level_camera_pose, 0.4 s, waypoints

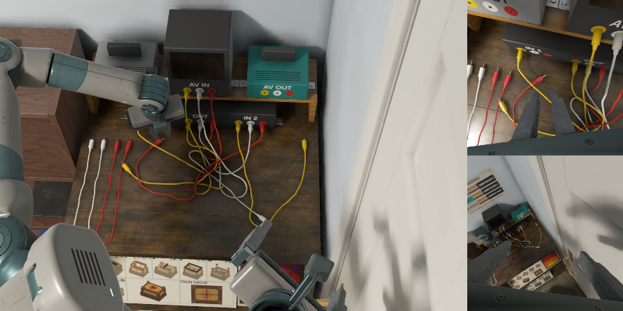R 81 850 390, 22 69 69, 73 36 -58, 128. L -209 1427 1031, -3 97 26, 95 -5 30, 20. Base. Camera 1527, -1 83 56, 100 1 0
R520712347522569569573536442128 L448857508497597526595495530020 B500500500

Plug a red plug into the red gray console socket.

R520713347 L444861512510597524595498467020
